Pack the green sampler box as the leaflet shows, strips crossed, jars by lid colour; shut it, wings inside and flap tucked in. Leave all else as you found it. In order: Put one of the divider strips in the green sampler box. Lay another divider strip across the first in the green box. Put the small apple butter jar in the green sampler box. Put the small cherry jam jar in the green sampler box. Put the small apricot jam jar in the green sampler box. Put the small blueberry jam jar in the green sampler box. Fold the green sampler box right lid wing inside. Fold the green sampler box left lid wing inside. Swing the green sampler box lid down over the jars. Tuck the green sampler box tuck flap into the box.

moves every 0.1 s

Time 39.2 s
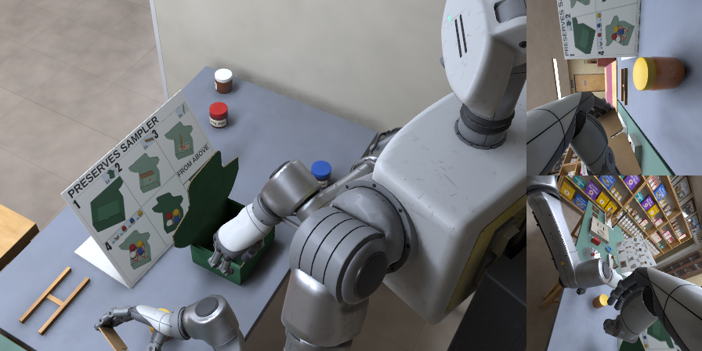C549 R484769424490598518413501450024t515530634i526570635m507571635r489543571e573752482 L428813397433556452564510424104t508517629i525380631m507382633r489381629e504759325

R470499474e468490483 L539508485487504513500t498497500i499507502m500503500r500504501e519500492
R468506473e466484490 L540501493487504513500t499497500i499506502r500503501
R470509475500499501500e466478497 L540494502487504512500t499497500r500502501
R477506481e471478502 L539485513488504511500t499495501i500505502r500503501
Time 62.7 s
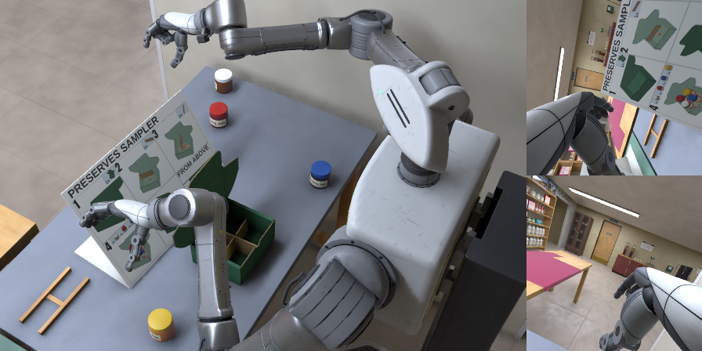C549 R433757576455589495423464552046t512508634i516594636m507547580r489543571e564733564 L418781444445576465570519431104t508516630i525381631m506381632r489380628e482798378

R512517521494517501500
R512517521494517501500
R511517520494517501500
R511517520494518501500
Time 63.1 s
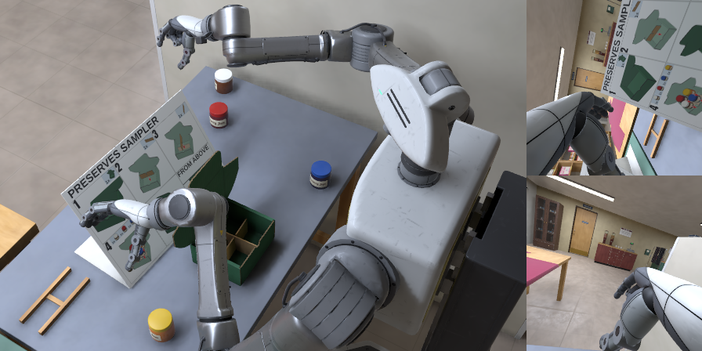C549 R438765586453588498439469573046t512508634i516594636m507547580r489543571e566742562 L418781444445576465570519431104t508516630i525381631m506381632r489380628e482798378

R511517520494518501500e497514494
R512518520494518501500
R513518522495517501500
R513519522494517501500
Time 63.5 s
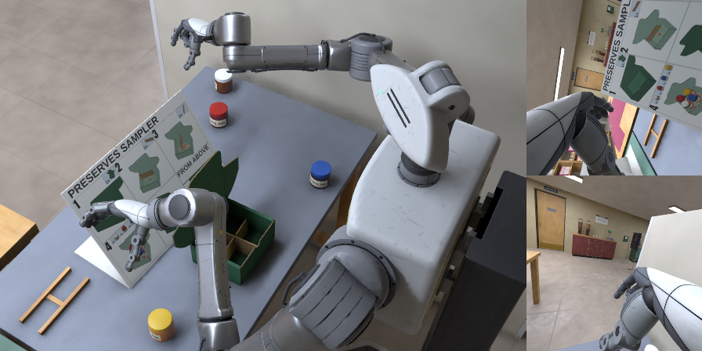C549 R443773596452588503460475588046t512508634i516594636m507547580r489543571e565748560 L418781444445576465570519431104t508516630i525381631m506381632r489380628e482798378

R514521523494518500500
R516523524494518500500
R518526526494517501500
R521528529494517501500e496510495
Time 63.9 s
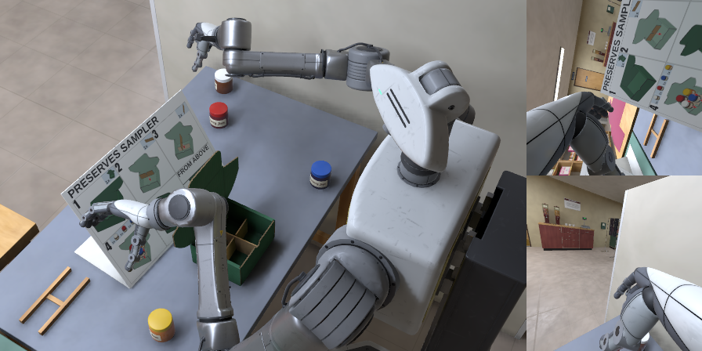C549 R449784607452587506484485598046t512508634i516594636m507547580r489543571e564753557 L418781444445576465570519431104t508516630i525381631m506381632r489380628e482798378

R523530530495517501500e496509495
R525532531495516500500e495510494
R525533530495516500500e493509493
R525533530495515501500
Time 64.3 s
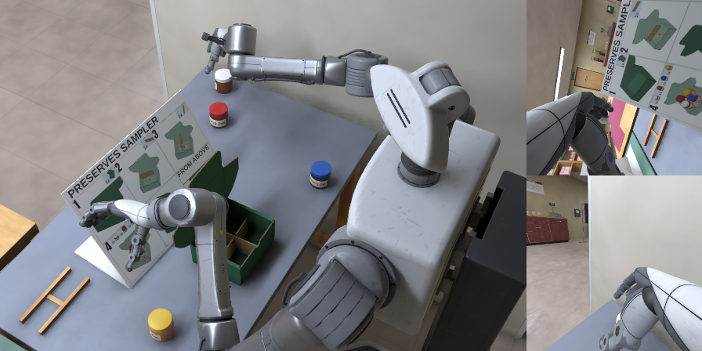C549 R460798621453588510508493599046t512508634i516594636m507547580r489543571e564757555 L418781444445576465570519431104t508516630i525381631m506381632r489380628e482798378

R524531529495515501500
R522528527496514500500
R517521520497511500500
R512514514498507500500
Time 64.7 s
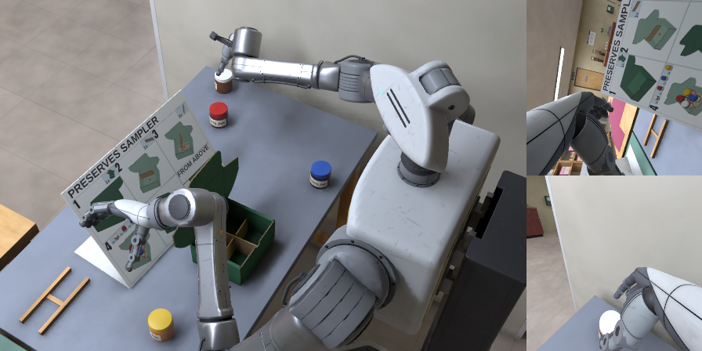C549 R468810633454588512525500597046t512508634i516594636m507547580r489543571e560760552 L418781444445576465570519431104t508516630i525381631m506381632r489380628e482798378

R506506506
hold
hold
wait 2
R500498499
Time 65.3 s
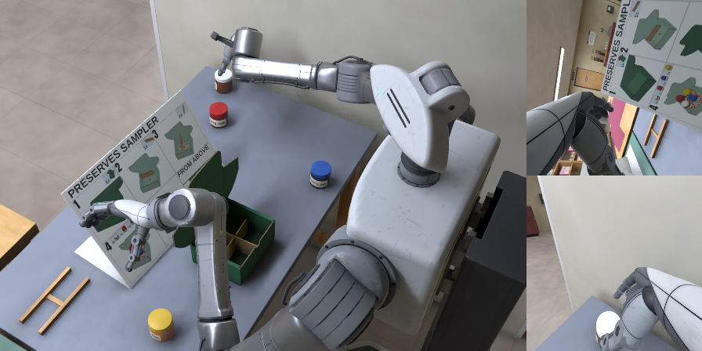C549 R469811634455588512527500596046t512508634i516594636m507547580r489543571e558760551 L418781444445576465570519431104t508516630i525381631m506381632r489380628e482798378

hold
hold
hold
R499506499
R498515500
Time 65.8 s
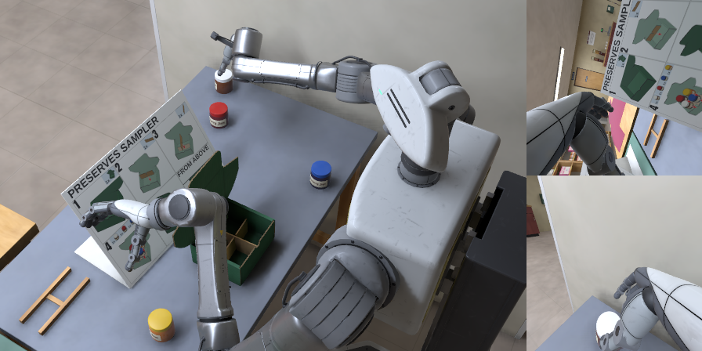C549 R468812634455588512527500596046t512508634i516594636m507547580r489543571e557760551 L418781444445576465570519431104t508516630i525381631m506381632r489380628e482798378

R497519499
R498518499
R499516499
R501513499
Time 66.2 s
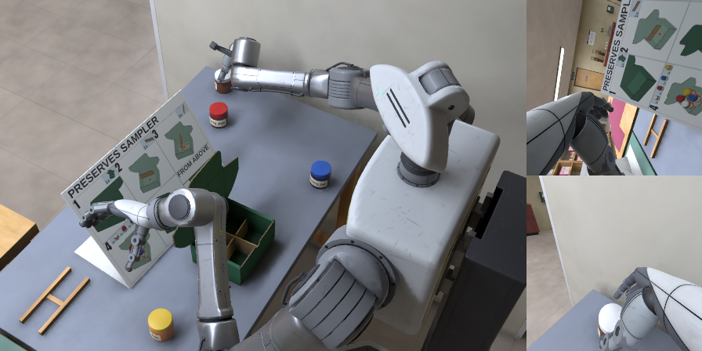C549 R467821635455588512527500596046t512508634i516594636m507547580r489543571e552762548 L418781444445576465570519431104t508516630i525381631m506381632r489380628e482798378

hold
R501501498
R501498498
hold
hold
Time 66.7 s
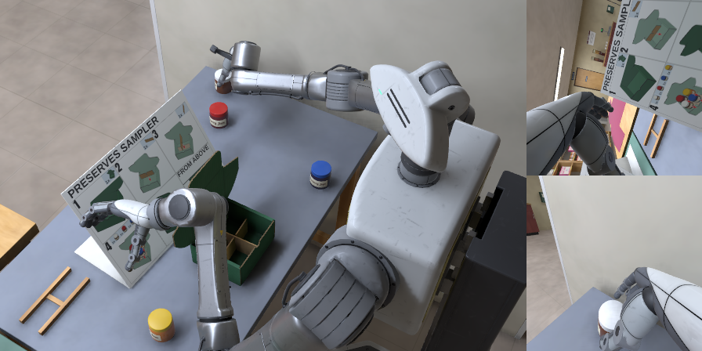C549 R467823634455588512527500596046t512508634i516594636m507547580r489543571e552763547 L418781444445576465570519431104t508516630i525381631m506381632r489380628e482798378

Re492502495
Re489506491
Re486508488
Re485508487
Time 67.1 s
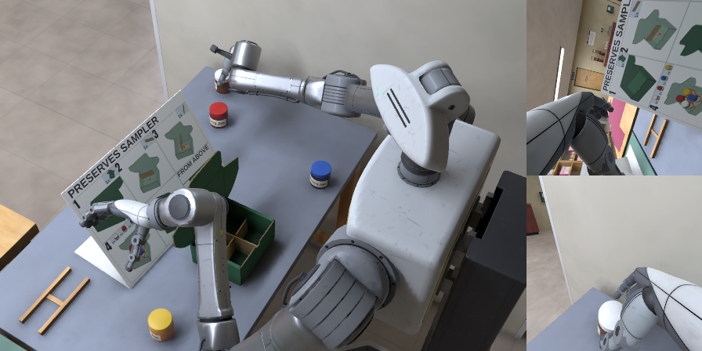C549 R467823634455588512527500596046t512508634i516594636m507547580r489543571e549765544 L418781444445576465570519431104t508516630i525381631m506381632r489380628e482798378

Re484506488
Re485504489
hold
hold
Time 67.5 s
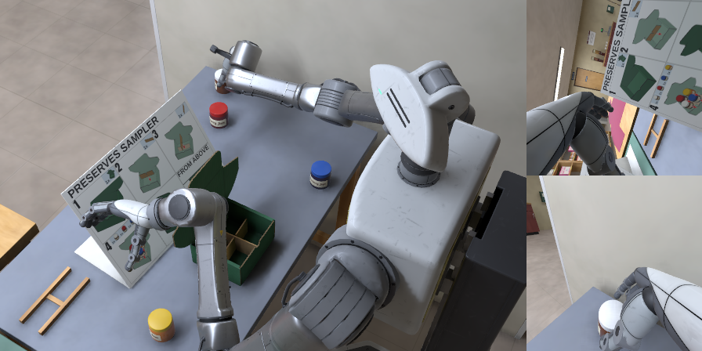C549 R467823634455588512526500596046t512508634i516594636m507547580r489543571e546768540 L418781444445576465570519431104t508516630i525381631m506381632r489380628e482798378

R501498499
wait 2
Ri500499500
Rt501503500i500496500
Rt501507500i500493500
Rt502509500i500490500
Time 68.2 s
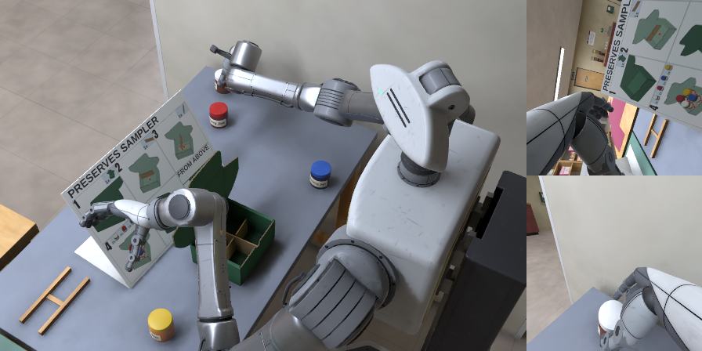C549 R467823635455588512527500596041t512511634i516589636m507547580r489543571e546768540 L418781444445576465570519431104t508516630i525381631m506381632r489380628e482798378

Rt501509500i500489500
Rt501508500i500495500
Rt499498500
Rt500505499i501491498m500500498r500500498
Rt500512498i502484497m500500496r500500497
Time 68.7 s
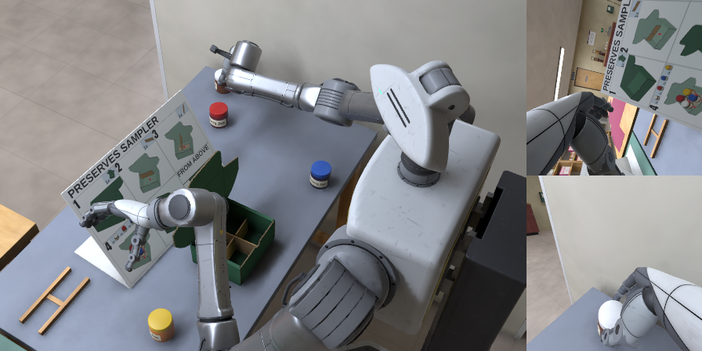C549 R467823635455588512527500596033t513515634i516582636m507547580r489543571e546768540 L418781444445576465570519431104t508516630i525381631m506381632r489380628e482798378

Rt501516498i502483497r500500497
R501494498t501518497i502482496m500500497r500500497
R501483497t501518497m500500497r500500497
R502470494500499500500t501518497m500500497r500500497
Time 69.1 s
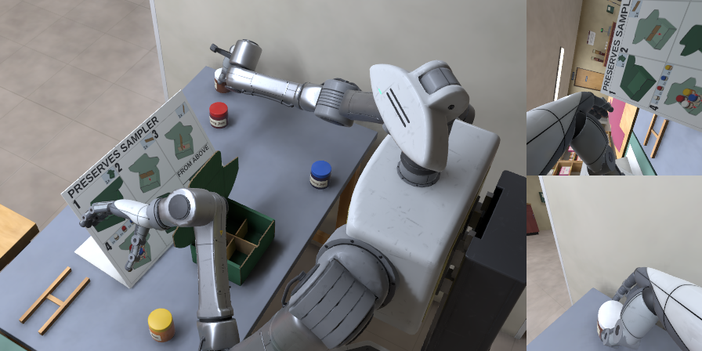C549 R467821634455588512527500596032t513516634i517580635m507547575r489543567e547768541 L418781444445576465570519431104t508516630i525381631m506381632r489380628e482798378

R506459487500496500500t501518498i501482497m500500497r500500497
R509453479500492500500t501518498m500500497r500501497
R512451473500489500500t501518497m500500497r500501497
R513451469500488500500t501519497m500500497e535504509
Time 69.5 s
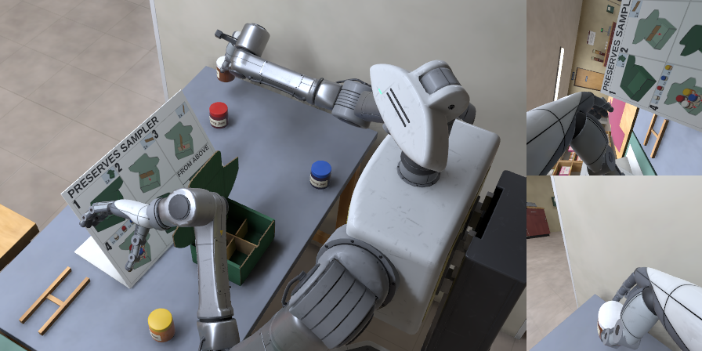C549 R471803627454588508517500598032t513516634i516580636m507547571r489544563e560772543 L418781444445576465570519431104t508516630i525381631m506381632r489380628e482798378

R513452468500488500500t501518497m500501497r500501498e532500510
R513453468499487500500t501518497e528496509
R513453468499487500500t501518497r500502499e524493509
R513453467499487500500t501518497
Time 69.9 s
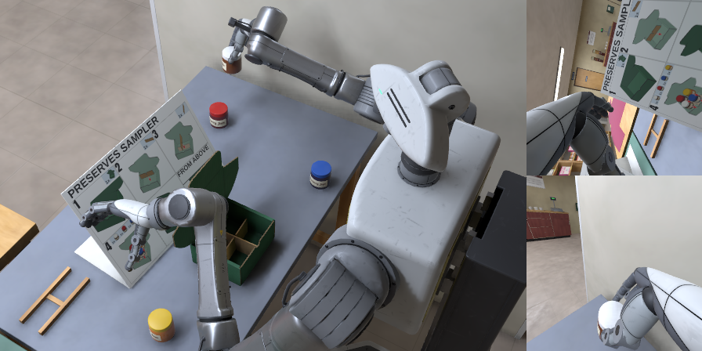C549 R476784614453588501500499600032t513516634i516581636m507548568r489546561e573772547 L418781444445576465570519431104t508516630i525381631m506381632r489380628e482798378

R514457464499485500500t501518497
R514463460499483500500t501518497
R515476454499482499500t501518497
R515488450499481499500t501518497
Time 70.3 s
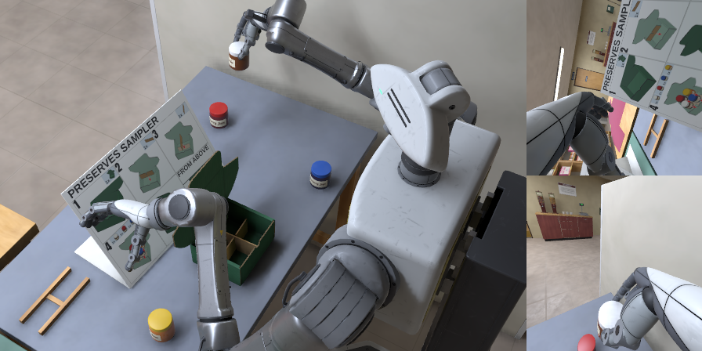C549 R483770597454588490478499598032t513516634i516581636m507548568r489547560e584770549 L418781444445576465570519431104t508516630i525381631m506381632r489380628e482798378

R514501449499480500500t501518497
R513511449499479500500t501518497e531509491
R512516449499479500500t501518497e531509490
R512517449499479500500t501518497
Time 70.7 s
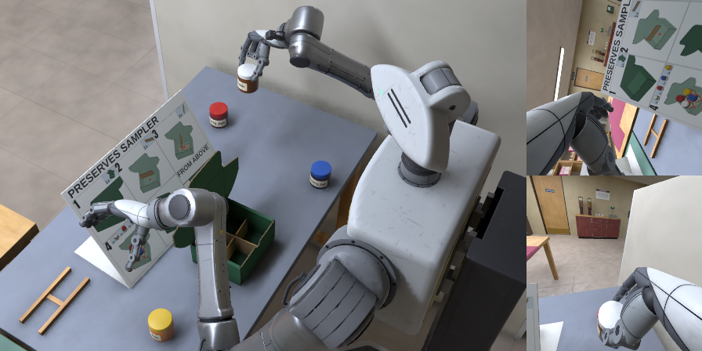C549 R489773576459589478451499587032t513516634i516581636m507548568r489547560e597774546 L418781444445576465570519431104t508516630i525381631m506381632r489380628e482798378

R512517449499480500500t501518497
R512517448499480500500t501518497i503482496
R512518448499480500500t501518497
R512518448499479500500t500518497
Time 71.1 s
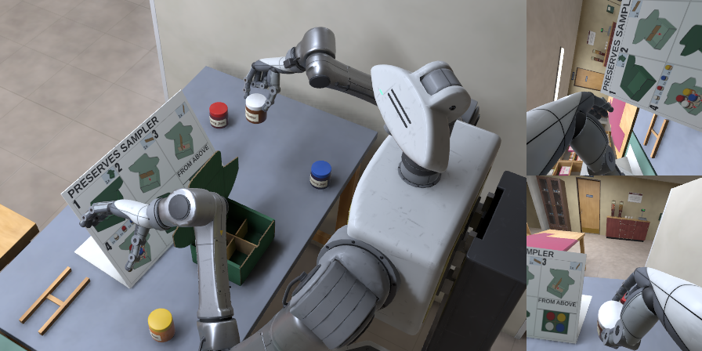C549 R494781555467589467429500570032t513516634i517580636m507548568r489547560e608777540 L418781444445576465570519431104t508516630i525381631m506381632r489380628e482798378

R512518448499479500500t500518497
R512518448499480500500t500518497
R511518448499480500500t500518497
R510517448500480500500t500518497
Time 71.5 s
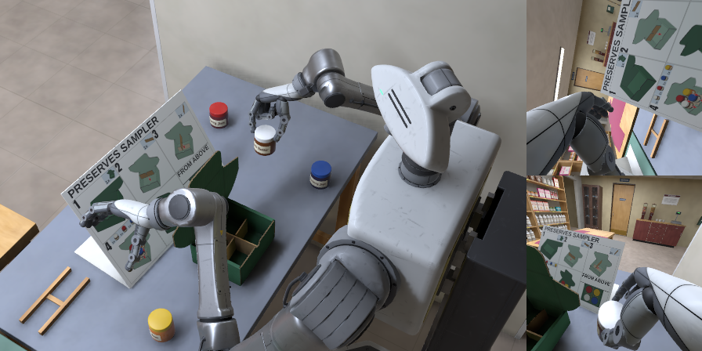C549 R500789533478589459412500547033t513516634i517580636m507548568r489547560e616779536 L418781444445576465570519431104t508516630i525381631m506381632r489380628e482798378

R506516447500480500500t500519497
R501514446499480500500t500519497
R493512445499481500500t500518497
R486509445499482500500t501518497
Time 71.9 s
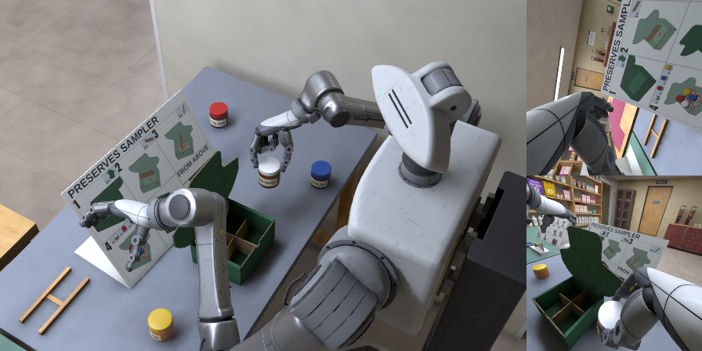C549 R501796511490589455402500520033t513516634i517580635m507548568r489547560e614781534 L418781444445576465570519431104t508516630i525381631m506381632r489380628e482798378

R479505446499483500500t501519497e460515498
R475503447499484500500t501519497
R473502448500485500500t501518497
R473501449500485500500t501518497
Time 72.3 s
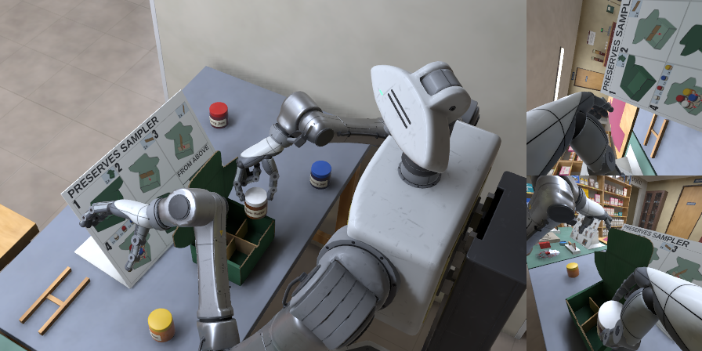C549 R492798489502589454400500497033t513516634i517580635m507548568r489547560e596787533 L418781444445576465570519431104t508516630i525381631m506381632r489380628e482798378

R474500450500486500500t501519497
R476500455499487500500t501519497
R481500465499490500500t501518497
R488500477500494500500t501518498
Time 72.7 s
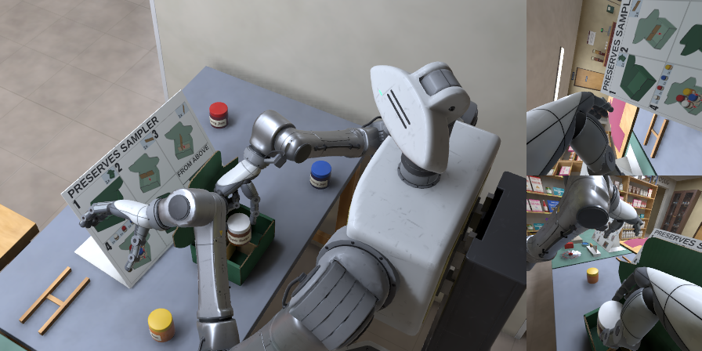C549 R483799470511588455402501478033t513516634i517580635m507548568r489547560e577790530 L418781444445576465570519431104t508516630i525381631m506381632r489380628e482798378

R495499489500497501500t501519497
Rt501519497
Rt501519497
Rt501519497
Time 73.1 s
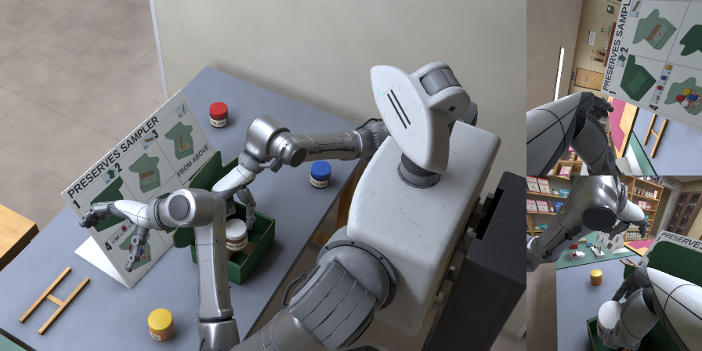C549 R482799468511589455403500475033t513515634i517580635m507548568r489547560e575790529 L418781444445576465570519431104t508516630i525381631m506381632r489380628e482798378

Rt501519497
Rt501519497
R501500500t502519497
Rt502519497
Rt502519497
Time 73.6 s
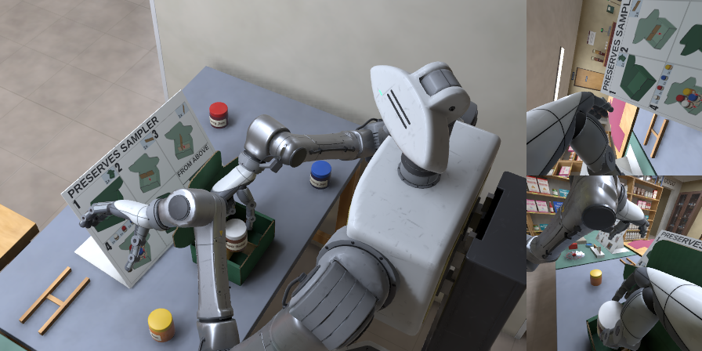C549 R482799468511588455403500476033t513516634i517580635m507548568r489547560e575790529 L418781444445576465570519431104t508516630i525381631m506381632r489380628e482798378

Rt502519498
Rt502518498
Rt502518497
R502506499502501500500t502519497
R505517498503501501500e509508490
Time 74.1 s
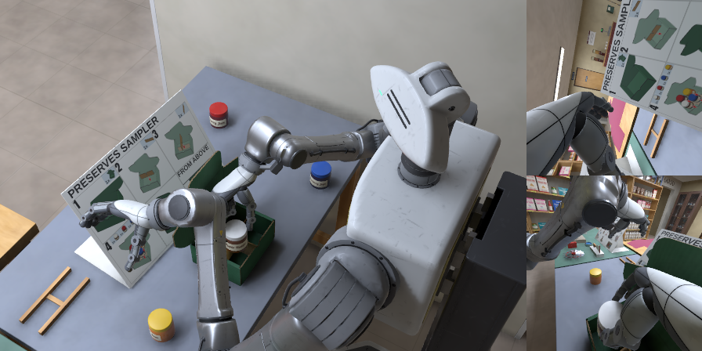C549 R482801468511589456403500476032t513516634i517580635m507548568r489547560e576790528 L418781444445576465570519431104t508516630i525381631m506381632r489380628e482798378

R505526498503501501500t502518497
R502531498
R499529499
R496524500
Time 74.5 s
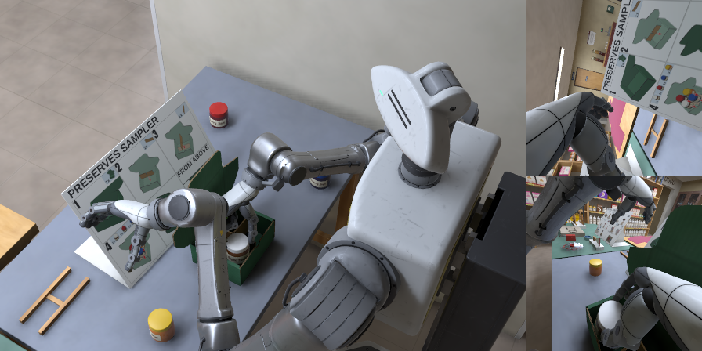C549 R482814468510590458403500477033t513515634i517580635m507548568r489547560e581794524 L418781444445576465570519431104t508516630i525381631m506381632r489380628e482798378

R496519499
R498517498
R501515498
R502513499
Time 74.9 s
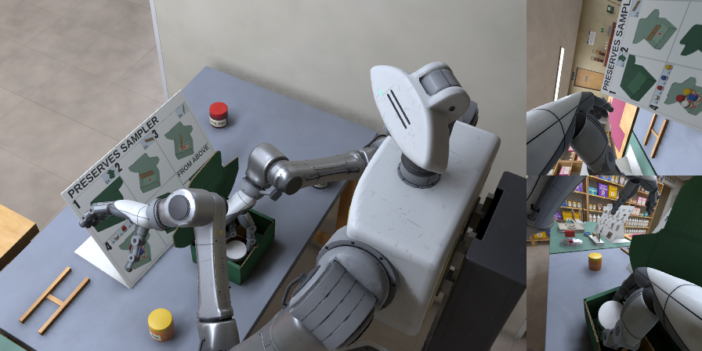C549 R482821467510590458403500477033t513515634i517580635m507548568r489547560e582796521 L418781444445576465570519431104t508516630i525381631m506381632r489380628e482798378

R501508499
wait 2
R501501499t502512499i501489498
Rt500503500i500497500
Rt500499500i500501500
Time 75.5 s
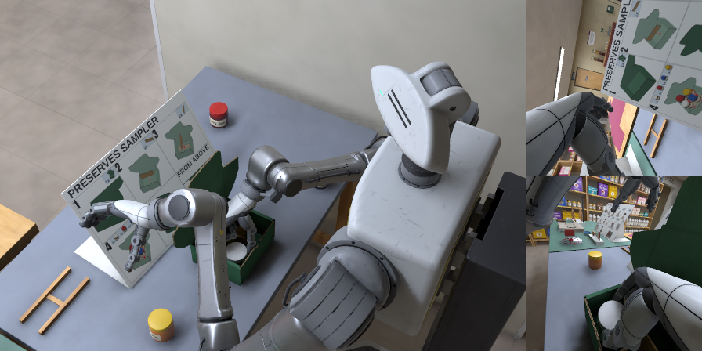C549 R481822467510590458403500477034t513514634i517581636m507548568r489547560e583796521 L418781444445576465570519431104t508516630i525381631m506381632r489380628e482798378

hold
Ri500501500
Rt500499500
R501496500t500498500i500501500
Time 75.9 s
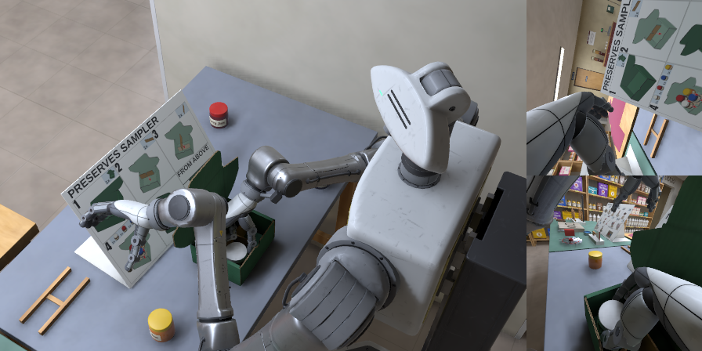C549 R482823467510590458403500477036t512513634i517582636m507548568r489547560e583796521 L418781444445576465570519431104t508516630i525381631m506381632r489380628e482798378

R501487500i500501500
R500476500t500499500
R501465500t500501500
R505463505500501500500t501503500i500503500m500499505r500498505
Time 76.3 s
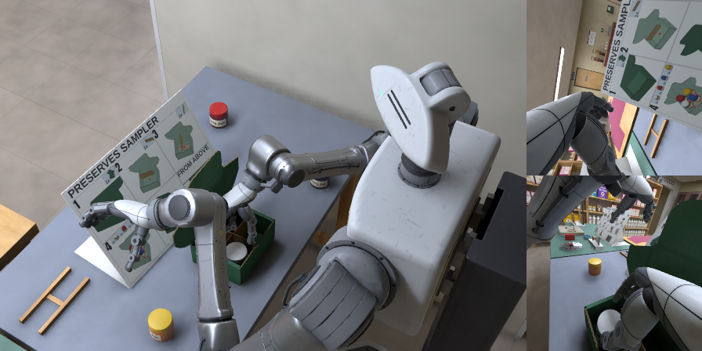C549 R482812468510590458403500477037t512512634i517583636m507548568r489546561e581794523 L418781444445576465570519431104t508516630i525381631m506381632r489380628e482798378

R514472520499505500500m500498508
R524484535498509501500m500498508r500499506e535493511
R530493544497512501500t500501500i499501500m500500506r500499506
R531499547497513501500m500501504r500499505
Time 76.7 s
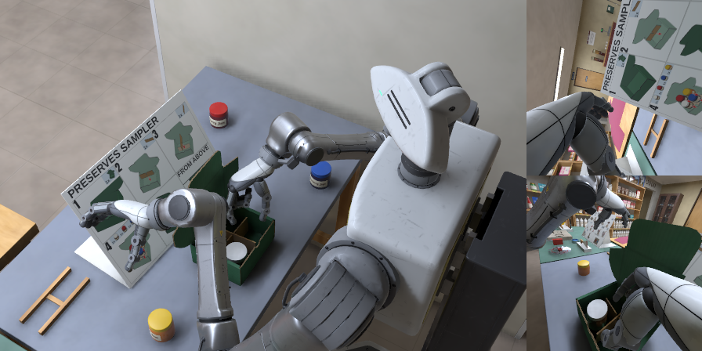C549 R491806483502589454400498491035t513515634i516586636m507547578r490544569e593791528 L418781444445576465570519431104t508516630i525381631m506381632r489380628e482798378

R529502549497513501500
R525503550497514501500
R519502551498515501500m500500501r500500501
R514502553498516501500
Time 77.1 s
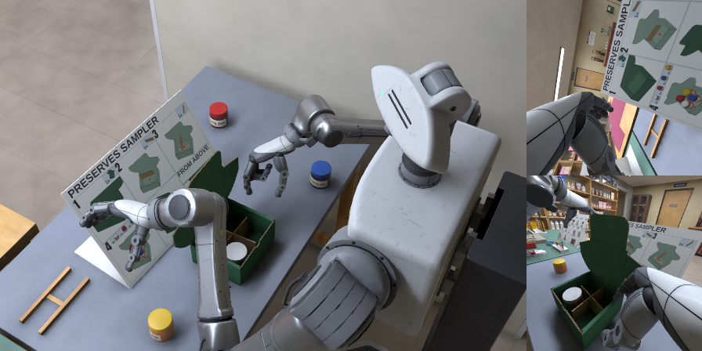C549 R500807505491587451401496512036t513515634i516586636m507547580r490544571e614785531 L418781444445576465570519431104t508516630i525381631m506381632r489380628e482798378

R508502554497517501500e521494496
R502502554497517501500
R498503554497518502500
R496503554497518502500
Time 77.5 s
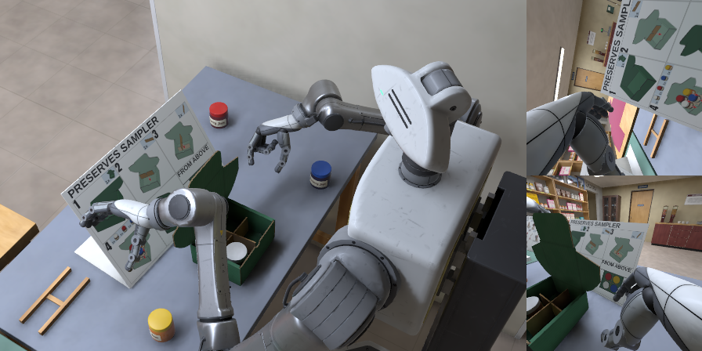C549 R499808528476584450407496537036t513515634i516586636m507547580r489544571e621783530 L418781444445576465570519431104t508516630i525381631m506381632r489380628e482798378

R496502553497518501500
R496502553497518501500
R496503553497518501500
R494502553497519502500
